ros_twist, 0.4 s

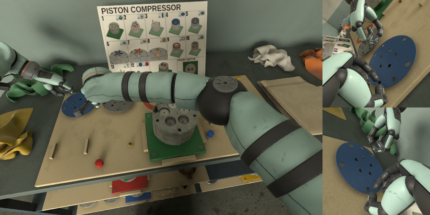R 565 239 37, 9 9 -99, 72 68 12, 2, tips 15 29 91, 15 50 91, 5 36 63. L 611 358 35, 0 -12 -99, -5 99 -12, 2, tips 15 -29 90, 15 -50 91, 5 -37 62. Base. Head -1 37. Camera 207 1 459, 63 -1 -78, -2 -100 1

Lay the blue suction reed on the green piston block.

right_twist: {linear: {x: 0.005, y: 0.011, z: -0.036}, angular: {x: 0.00, y: 0.00, z: 0.00}}
right_gripper: {position: 0.001}
right_thumb: {thumb_x: 0.000, thumb_y: 0.000, thumb_z: 0.000}
right_index: {index_x: 0.000, index_y: 0.000, index_z: 0.000}
right_middle: {middle_x: 0.000, middle_y: 0.000, middle_z: 0.000}
left_twist: {linear: {x: -0.005, y: -0.010, z: -0.035}, angular: {x: -0.01, y: 0.00, z: 0.02}}
left_gripper: {position: 0.002}
left_thumb: {thumb_x: 0.000, thumb_y: 0.000, thumb_z: 0.000}
left_index: {index_x: 0.000, index_y: 0.000, index_z: 0.000}
left_middle: {middle_x: 0.000, middle_y: 0.000, middle_z: 0.000}
cmd_vel: {linear: {x: 0.000, y: 0.000}, angular: {z: 0.000}}
head: {pan: 0.00, tilt: 0.00}
